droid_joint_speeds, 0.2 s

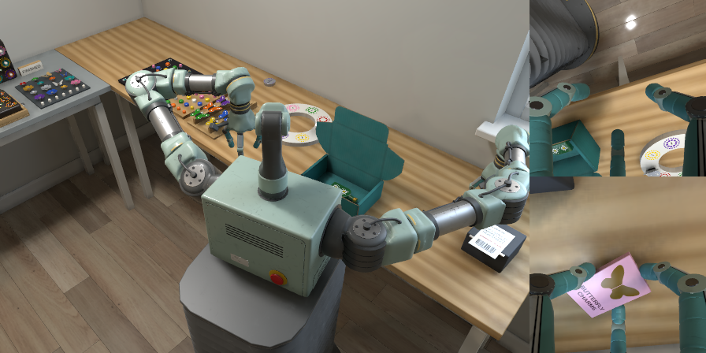R joints 93 47 -96 53 127 -106 4, 597 -460 30, 0 0 -100, 81 59 0, 60, tips 0 -38 146, 32 18 146, -33 20 146. L joints 123 63 -101 134 -105 114 119, 331 278 159, 0 1 -100, 7 100 1, 73, tips 0 45 147, 39 -22 146, -38 -22 146. Torso joints 246. Base. Camera -605 -355 1032, 64 38 -66, 49 -87 -3

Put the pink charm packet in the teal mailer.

[0.55, 0.10, -0.29, 0.62, 0.41, -0.33, 0.69, 0.68, 0.000, 0.000, 0.000, 0.000, 0.000, 0.000, 0.000, 0.000, 0.000, 0.00, 0.00, 0.00, 0.00, 0.00, 0.00, 0.00, 0.48, 0.000, 0.000, 0.000, 0.000, 0.000, 0.000, 0.000, 0.000, 0.000, 0.001, 0.000, 0.000, 0.00]
